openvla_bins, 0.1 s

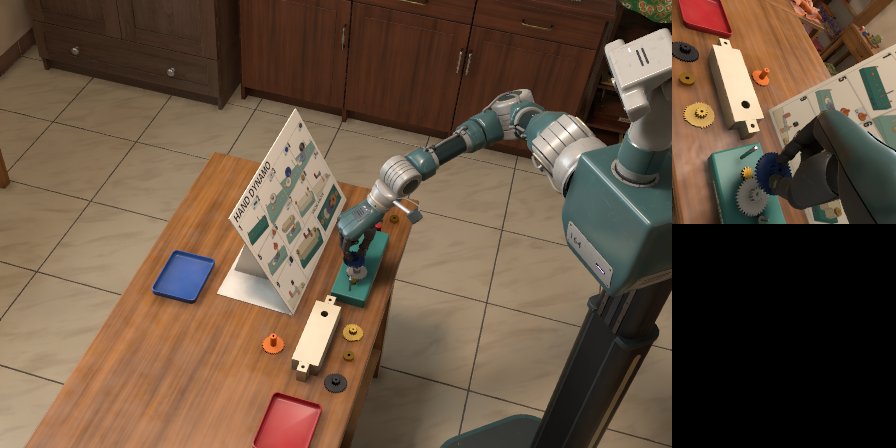R 43 71 1876, -7 71 70, -89 27 -36, 3, tips 15 34 124, 16 59 125, 6 45 64, -10 42 57, -22 41 52. Base. Camera 1481, 6 -71 -70

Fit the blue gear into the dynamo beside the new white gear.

132 125 139 128 128 128 0 128 128 128 128 128 128 128 128 128 128 128 128 128 128 128 128 128 128
